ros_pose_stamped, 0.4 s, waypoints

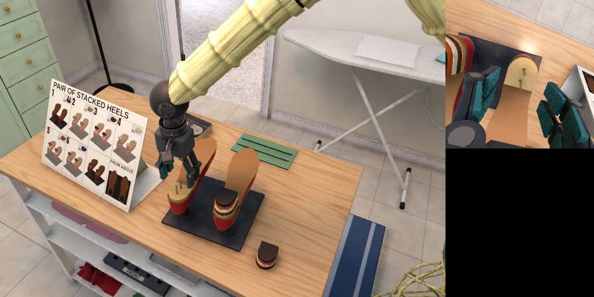R 830 -96 1052, 0 0 -100, 98 -20 0, 66. Base. Camera 582 482 1693, 16 -73 -67, -98 -21 -1
pose: {position: {x: 0.8298, y: -0.0959, z: 1.0524}, orientation: {x: 0.776, y: 0.631, z: 0.001, w: 0.000}}
gripper: {position: 0.0664}
base: {forward: 0.0000, left: 0.0000, turn_left: 0.000}

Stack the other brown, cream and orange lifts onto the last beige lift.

pose: {position: {x: 0.7671, y: -0.0782, z: 1.0801}, orientation: {x: 0.776, y: 0.631, z: 0.001, w: 0.000}}
base: {forward: 0.0002, left: 0.0000, turn_left: 0.000}
